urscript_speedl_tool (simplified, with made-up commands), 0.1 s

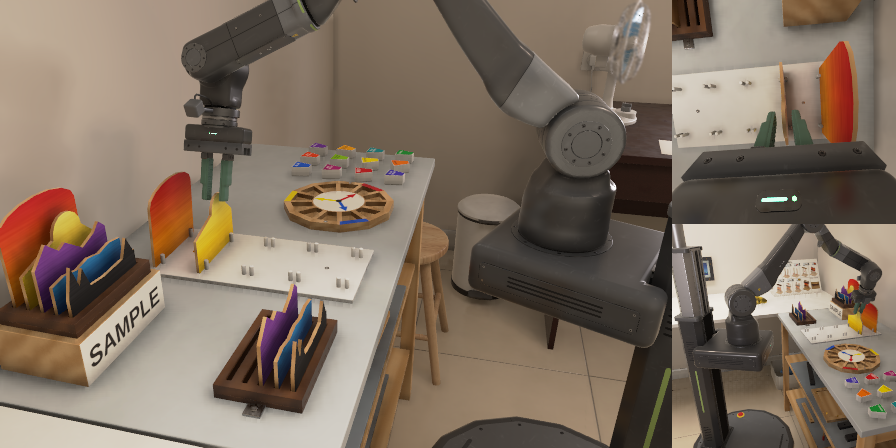R -217 423 1013, -8 94 -34, -97 1 25, 22. Base. Camera 1344, 0 43 90, 100 0 0

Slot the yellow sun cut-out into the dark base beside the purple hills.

speedl(in_tool([-0.007, 0.000, 0.035, 0.00, 0.00, 0.00]), a=5)
rq_move(204)
set_base([0.000, 0.000, 0.00])
